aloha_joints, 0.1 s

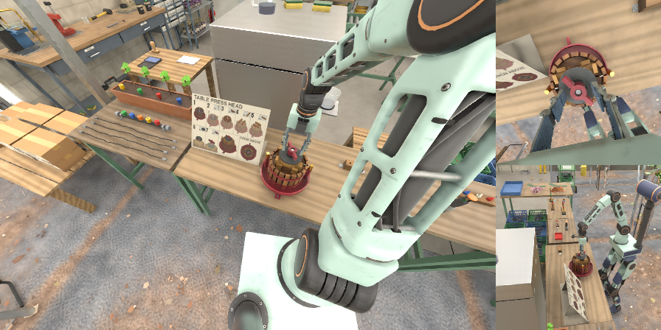R joints 11 20 16 115 -7 46 22, 454 20 1021, 0 0 -100, -23 -97 0, 60. Torso joints 416. Base. Camera -9 145 1541, 56 8 -82, 14 -99 0
[0.191, 0.341, 0.278, 2.010, -0.127, 0.807, 0.390, 0.44, 0.416, 0.000, 0.000, 0.000]

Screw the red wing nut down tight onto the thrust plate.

[0.200, 0.291, 0.287, 1.993, -0.112, 0.849, 0.357, 0.51, 0.416, 0.000, 0.000, 0.000]
